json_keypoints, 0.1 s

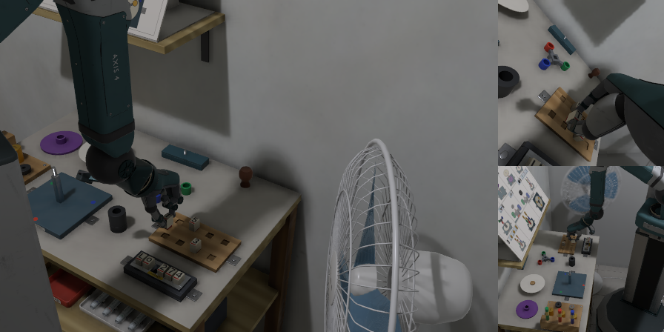R 177 -422 81, -9 -7 -99, 37 -93 3, 6, tips 15 33 124, 15 63 125, 7 44 68. Camera -525 -35 785, 62 -52 -59, -62 -79 4
{"arm": {"points": [187.3, -414.5, 199.9, 172.2, -410.4, 80.2, 181.8, -434.4, 80.9], "thumb": [15.2, 32.9, 124.3], "index": [15.1, 63.5, 125.4], "middle": [6.7, 44.1, 67.7]}}

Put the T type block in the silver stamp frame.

{"arm": {"points": [155.6, -371.7, 195.1, 136.5, -372.1, 76.2, 143.9, -390.6, 76.8], "thumb": [15.5, 40.6, 122.1], "index": [16.3, 56.2, 123.7], "middle": [6.7, 44.1, 65.6]}}
